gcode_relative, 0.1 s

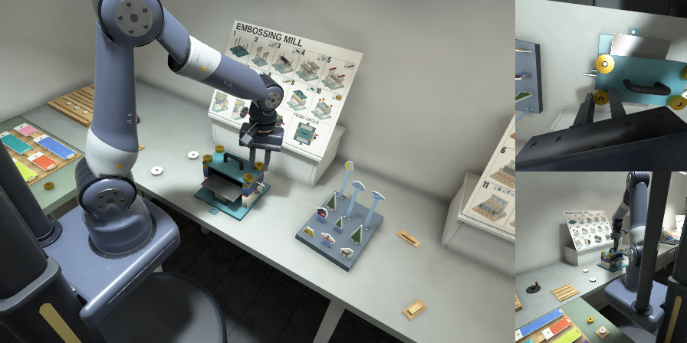R 395 -193 116, -1 0 -100, -39 92 1, 27. Base. Camera -202 -535 702, 65 38 -66, 54 -84 5

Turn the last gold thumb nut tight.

G91 G1 X0.0 Y0.0 Z0.0 A0.0 B0.0 C-9.7 S15.1
